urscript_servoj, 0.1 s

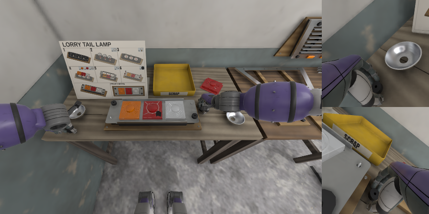R joints 95 56 -119 108 -155 44 -94, 470 -226 -5, 0 0 -100, 100 5 0, 31, tips 16 23 124, 24 70 125, 7 69 125, -10 42 58. L joints 85 77 -110 114 35 -80 133, 345 439 -5, 0 0 -100, -25 -97 0, 32, tips 15 -23 124, 23 -70 126, 6 -70 125, -10 -42 58. Torso joints 506. Base. Head 0 54. Camera 113 0 511, 58 0 -81, 0 -100 0
servoj([1.6602, 0.9809, -2.0711, 1.8901, -2.7010, 0.7757, -1.6430]) # right
rq_move(173) # right
set_thumb([0.016, 0.023, 0.124]) # right
set_index([0.024, 0.070, 0.125]) # right
set_middle([0.007, 0.069, 0.125]) # right
set_ring([-0.010, 0.042, 0.058]) # right
servoj([1.4896, 1.3414, -1.9238, 1.9952, 0.6169, -1.3915, 2.3181]) # left
rq_move(171) # left
set_thumb([0.015, -0.023, 0.124]) # left
set_index([0.023, -0.070, 0.126]) # left
set_middle([0.006, -0.070, 0.125]) # left
set_ring([-0.010, -0.042, 0.058]) # left
set_torso([0.506])
set_base([0.000, 0.000, 0.0000])
set_head([-0.0010, 0.9484])

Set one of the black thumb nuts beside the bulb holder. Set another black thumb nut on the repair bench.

servoj([1.6594, 0.9807, -2.0709, 1.8900, -2.7027, 0.7759, -1.6419]) # right
rq_move(147) # right
set_thumb([0.015, 0.018, 0.124]) # right
set_index([0.024, 0.073, 0.125]) # right
set_middle([0.007, 0.073, 0.125]) # right
set_ring([-0.010, 0.041, 0.064]) # right
rq_move(160) # left
set_thumb([0.015, -0.021, 0.124]) # left
set_index([0.023, -0.073, 0.126]) # left
set_middle([0.006, -0.072, 0.125]) # left
set_ring([-0.010, -0.040, 0.064]) # left
set_base([0.000, 0.000, -0.0001])
set_head([-0.0005, 0.9457])
